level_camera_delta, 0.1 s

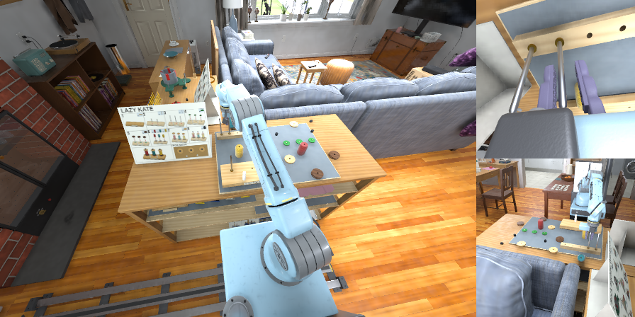R -59 595 728, 0 100 0, 99 0 14, 23. Base. Head -10 52. Camera 716, 0 79 62, 100 0 0

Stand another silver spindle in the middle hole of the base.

R502503500500500500500 B500500500
